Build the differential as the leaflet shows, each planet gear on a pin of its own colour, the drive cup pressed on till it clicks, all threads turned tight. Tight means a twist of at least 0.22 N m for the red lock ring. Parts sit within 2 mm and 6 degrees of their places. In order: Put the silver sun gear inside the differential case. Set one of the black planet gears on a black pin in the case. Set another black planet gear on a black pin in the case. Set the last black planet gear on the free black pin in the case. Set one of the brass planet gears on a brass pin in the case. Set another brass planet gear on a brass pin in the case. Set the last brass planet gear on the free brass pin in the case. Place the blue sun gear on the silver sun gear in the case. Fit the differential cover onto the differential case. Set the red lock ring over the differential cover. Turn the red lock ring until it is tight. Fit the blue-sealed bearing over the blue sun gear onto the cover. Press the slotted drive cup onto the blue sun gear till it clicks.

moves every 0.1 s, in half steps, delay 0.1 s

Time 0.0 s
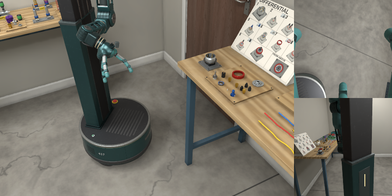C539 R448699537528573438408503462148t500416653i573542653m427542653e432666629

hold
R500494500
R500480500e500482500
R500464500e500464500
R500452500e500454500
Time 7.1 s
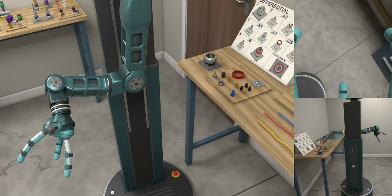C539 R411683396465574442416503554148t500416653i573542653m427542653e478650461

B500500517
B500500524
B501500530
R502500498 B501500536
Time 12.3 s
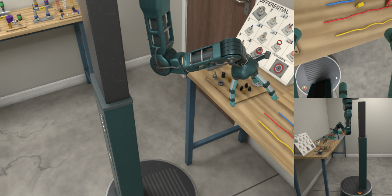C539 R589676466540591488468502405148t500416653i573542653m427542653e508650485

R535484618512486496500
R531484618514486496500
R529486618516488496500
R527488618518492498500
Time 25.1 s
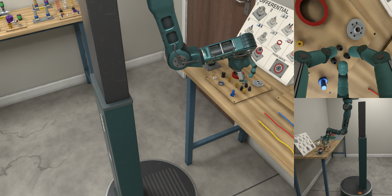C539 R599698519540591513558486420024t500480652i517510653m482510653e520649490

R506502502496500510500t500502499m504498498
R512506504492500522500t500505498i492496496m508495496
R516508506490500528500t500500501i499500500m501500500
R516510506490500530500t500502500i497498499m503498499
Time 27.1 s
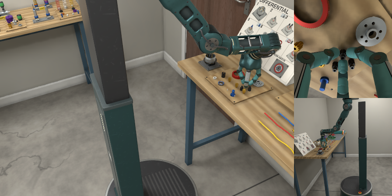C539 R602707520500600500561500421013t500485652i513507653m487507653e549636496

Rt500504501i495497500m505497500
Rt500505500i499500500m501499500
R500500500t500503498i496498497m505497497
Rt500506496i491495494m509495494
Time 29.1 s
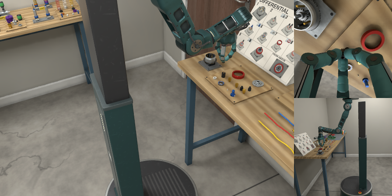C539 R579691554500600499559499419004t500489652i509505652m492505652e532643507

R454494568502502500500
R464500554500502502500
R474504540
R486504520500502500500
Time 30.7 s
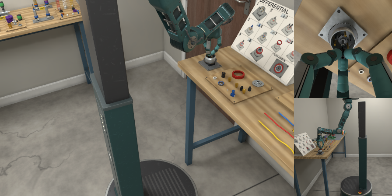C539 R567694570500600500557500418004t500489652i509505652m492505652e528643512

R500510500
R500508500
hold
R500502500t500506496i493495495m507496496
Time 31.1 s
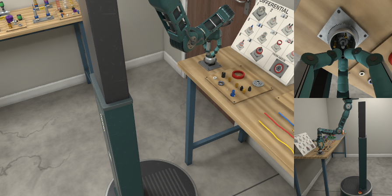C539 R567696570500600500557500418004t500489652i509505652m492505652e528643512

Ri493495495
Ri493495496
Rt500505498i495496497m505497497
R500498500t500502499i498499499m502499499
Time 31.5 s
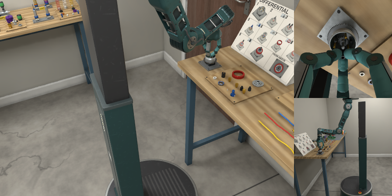C539 R567696570500600500557500418004t500489652i509505652m492505652e528643512

R500496500t500499500i501500500m499500500
Rt500499500m499501500
Rt500498500i501501500m498501500
Rt500497500i502501500m498501500
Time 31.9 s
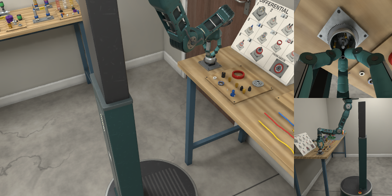C539 R567696570500600500557500418007t500488652i511506652m490506653e528643512

Rt500494500i505503500m494503500
R500496500t500494500i506504500m493504500
R500488500
R500476500
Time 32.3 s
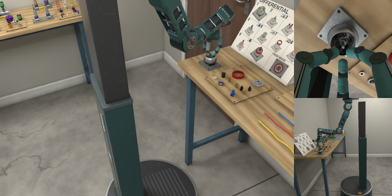C539 R567695570500600500557500418017t500482652i514508652m486508653e528643512

R502468496
R514472474502500494500t500499501
R528484450502502486500
R540498426504502484500
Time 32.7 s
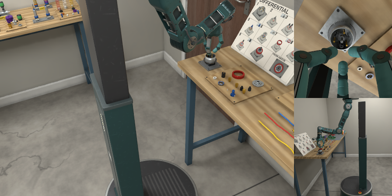C539 R568690569502600501557500418023t500480652i517510652m483510653e528643511

R549504412504502484500
R553508406504500484500
R553510406502500482500
R553512408502500482500
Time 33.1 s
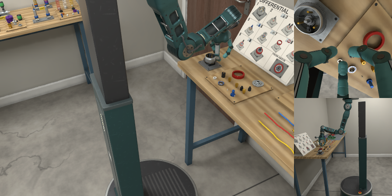C539 R578690552514599504556496417024t500480653i517510652m483510653e524646502

R553512408502502482500
R553514408504502482500
R553516408504502482500
R549518412502502484500
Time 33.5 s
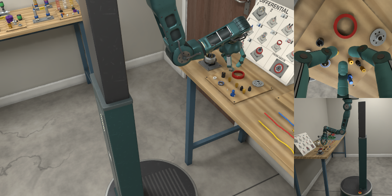C539 R589693532526596507555491417024t500480653i517510652m483510653e522648495

R545520418502500484500
R536520436502500482500
R526520454502502484500
R514512476502502490500
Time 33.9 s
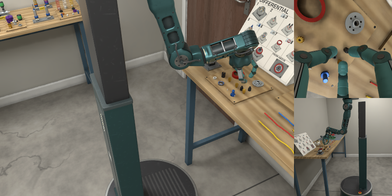C539 R599697516537592510553487416024t500480653i517510652m483510653e521648490

R504504492
R500500500
hold
R500500500498500502500t500504500i498499500m503498500
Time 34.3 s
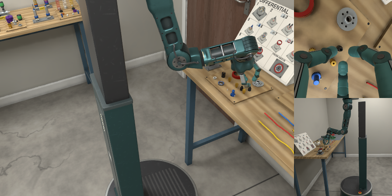C539 R601698513542590510552486416024t500480653i517510652m483510653e520649489

R506502502496500512500t500504499i497498499m504498499
R512506504494500522500t500506498i493496497m508496497
R514508504494500528500t500502499i499499499m502499499
R514510504494500530500t500500501i500500501m499500501
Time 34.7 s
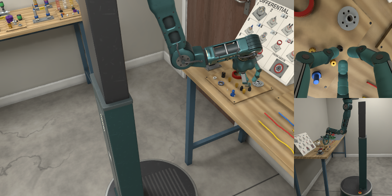C539 R602699513534594508553488416016t500484652i514508652m486508652e526647490

R512510502494500530500t500498501
R510512502492500530500m498501501
R506514502492500530500
R504514502494500528500
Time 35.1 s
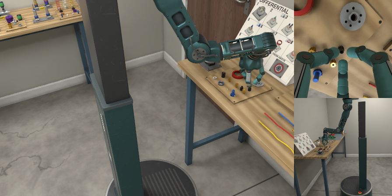C539 R603701513513599503555495417017t500483653i515508652m486508653e540642492

R502518500496500518500
R500520500
R498518500
R500512500
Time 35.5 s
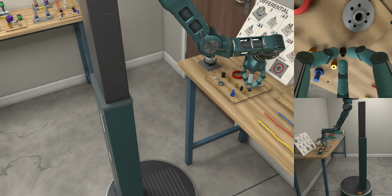C539 R604705513500600500555500417017t500483653i515508653m485508652e549636493

R500508500
hold
hold
hold
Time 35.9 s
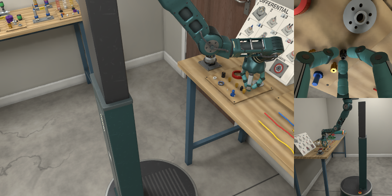C539 R604707513500600500555500417017t500483653i515508653m485508652e549636493

Rt500503500i497499500m502499500
Rt500505500i496497500m504498500
Rt500505500
Rt500505500i495497500m504497500
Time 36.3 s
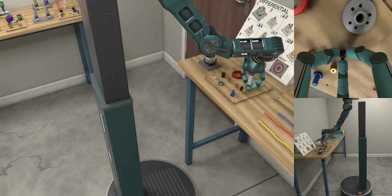C539 R604707513500600500555500417013t500485653i513507653m487508653e549636493

Rt500505500i495497500m504497500
Rt500505500i495497500m505497500
Rt500502498i496498497m504498497
Rt500505496i492496494m508495494
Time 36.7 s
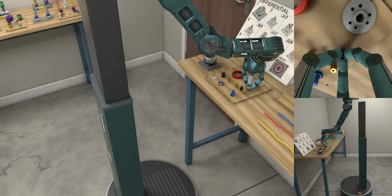C539 R604707513500600500555500417006t500490653i510506654m489506654e549636493

R500500500t500506496i491495494m509495494
R500494500m508495495
R500484500
R500472500
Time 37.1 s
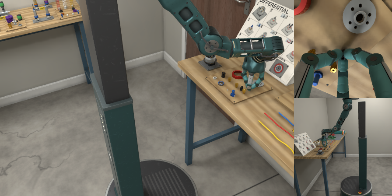C539 R604707513500600500555500417004t500490652i509505652m490506652e549636493

R498462504
R486462526
R472468554
R460474578
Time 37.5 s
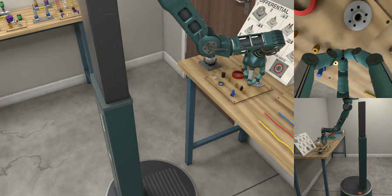C539 R603700515501600500555500417004t500490652i509505652m490506652e547637494

R453478592500498500500
R451480598
R451482598
R451484598
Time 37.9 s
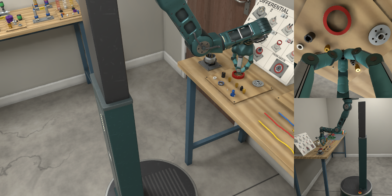C539 R594695533501600499556499417004t500490652i509505652m490506652e540640500

R449486598
R449486598502498502500
R451488596
R453490592
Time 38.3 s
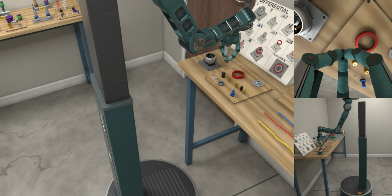C539 R583692554500600499556499417004t500490652i509505652m490506652e536641508

R457494586
R466500570
R476504550
R486504524500498500500
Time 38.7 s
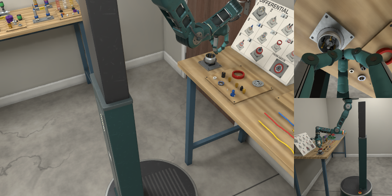C539 R574690571500600500557500418004t500490652i509505652m490506652e534640515

hold
hold
R502500498502500500500
hold
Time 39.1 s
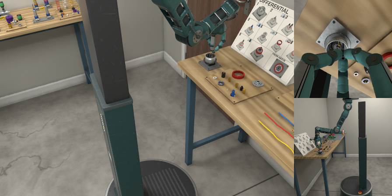C539 R572691574500600499557500418004t500490652i509505652m490506652e533639517

hold
R500504502
R500508502
R502510502
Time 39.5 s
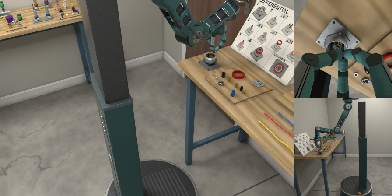C539 R573691574500600500557500418004t500490652i509505652m490506652e533639517

R502510500
R500508500
R498510500
R500510500
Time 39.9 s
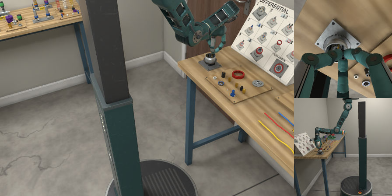C539 R573693575500600500557500418004t500490652i509505652m490506652e533639517

R500510500
R500508500
R500508500
R500506500
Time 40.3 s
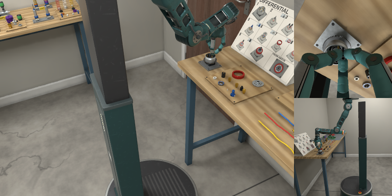C539 R573695575500600500557500418004t500490652i509505652m490506652e533639517

hold
hold
Rt500504498i493496496m505497497
R500498500t500501499i498499499m502499499
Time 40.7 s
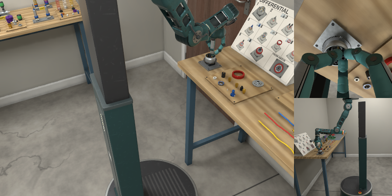C539 R573696575500600500557500418004t500490652i509505652m490506652e533639517

Rt500499500i501500500m499500500
Rt500499500i501501500
Rt500498500i502501500m499501500
R500498500t500498500i502501500m498501500
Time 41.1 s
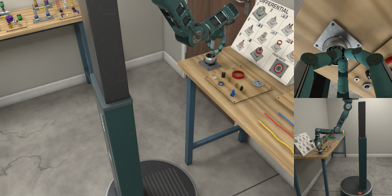C539 R573696575500600500557500418007t500489652i510506653m489506652e533639517

R500494500t500494500i505503500m495503500
R500488500t500493500i506504500m494503500
R500476500t500494500
R502468496500502498500t500496500
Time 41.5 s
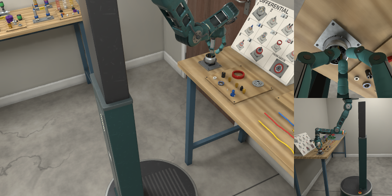C539 R573695575500600500557500418016t500484652i514508653m485508652e533639517

R508472474504510494500
R514486446506520490500
R520498420508524488500
R527502406510526486500
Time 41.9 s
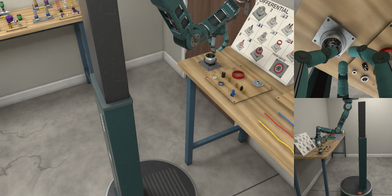C539 R574690570504600502551500414023t500480652i517510653m483510652e530642512

R531508402510526486500
R531510402508524486500
R529512402508524486500
R529514402508524484500
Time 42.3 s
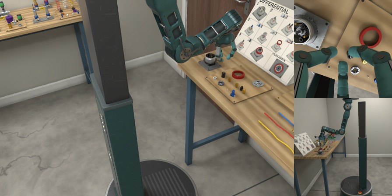C539 R581691550515599508535503406023t500480652i517510653m483510652e521648499

R529516402508526484500
R529516404508526486500
R529518408508524486500
R527520416508524486500
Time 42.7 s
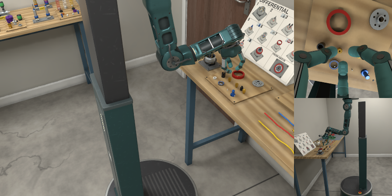C539 R587693529527596511518506402024t500480652i517510653m483510652e512650491

R518520434508526486500
R512520452506524486500
R506512474504516490500
R502504492
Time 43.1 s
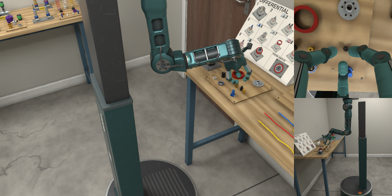C539 R592697515538592511501512401024t500480652i517510653m483510652e504651489

hold
hold
hold
R508504502496500516500t500502500i497498500m502499500
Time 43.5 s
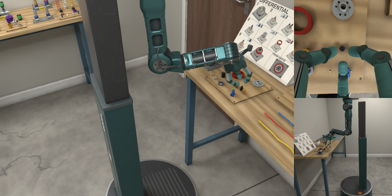C539 R592698514540591511499513401024t500480652i517510653m483510652e503651489

R516508504492500530500i496498499m503498499
R522510506488500538500t500505498i493496496m507496497
R520516506488500538500t500501500i499499500m501500500
R514518504490500538500t500503499i496498499m503498499
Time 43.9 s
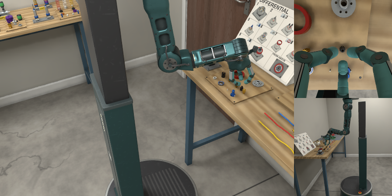C539 R594700514524597506497507400017t500482652i514508652m486508652e514650489

R504520502492500536500t500499501i502501502m498501502
R500520500494500522500t500501500i499499500m501499500
R500522500t500500501i503502501m498501501
R498518500
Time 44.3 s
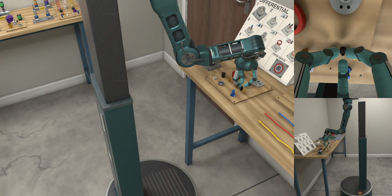C539 R595704515501600500496500400015t500483652i513507652m486508652e528646491

R500512500
R500508500
hold
hold
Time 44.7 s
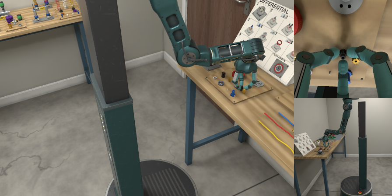C539 R595707515500600500496500400017t500484652i515509652m485508652e529646491

hold
Rt500505500i496498500m504498500
hold
Rt500505500i496497500
Rt500505500i495497500m504498500
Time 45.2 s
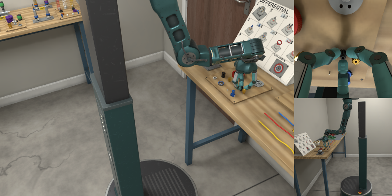C539 R595707515501600500496500400012t500487653i513507653m487507652e529646491

Rt500505500i495497500m504498500
Rt500500499i495497500m501500500
Rt500503498i496498497m504498497
Rt500506496i492495494m508495495
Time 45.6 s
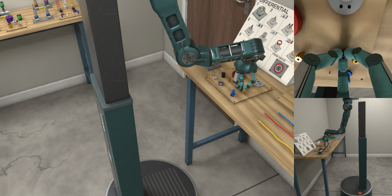C539 R595707515501600500496500400006t500490653i510506654m489506653e529646491

R500498500i494497495
R500490500t500505498i495497497m506496497
R500478500
R500464500
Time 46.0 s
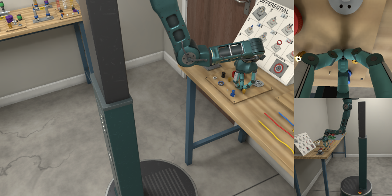C539 R595706515501600500496500400005t500490652i509505652m490506652e528646491

R494458516500494502500
R482458542500484502500
R470460570500476500500i494497497
R459462588500474500500m507496496
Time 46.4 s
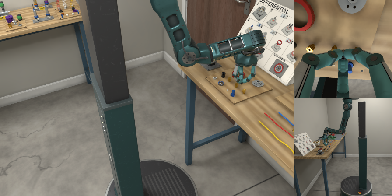C539 R593698518500600500501500400005t500490652i509505652m490506652e529646492

R453466598500474500500
R451468602500476500500t500505497i493496496m507495496
R453472602502476502500m507495496
R453474602502474502500t500506497m507495496
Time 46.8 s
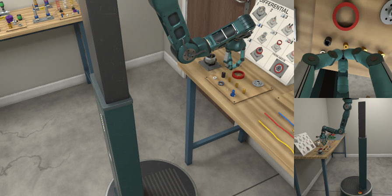C539 R584691538501600499520499402005t500490652i509505652m490506652e527646498

R453478604502474500500m508495496
R453482606500476500500
R453492602500476500500
R455502598502474502500
